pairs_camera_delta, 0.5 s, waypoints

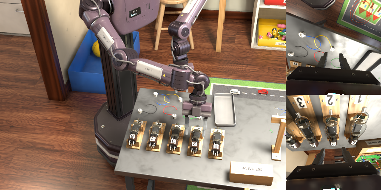R 206 147 1688, -5 97 24, 98 9 -17, 55. L 175 -25 1945, 7 88 47, 100 -9 2, 38. Camera 1383, -5 -73 -68

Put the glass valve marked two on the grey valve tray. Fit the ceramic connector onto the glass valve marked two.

R: position x=+2 y=+3 z=+1 rotation rx=+0.1 ry=+0.7 rz=+0.5 | L: position x=-3 y=+3 z=+3 rotation rx=-0.4 ry=+0.4 rz=+0.2
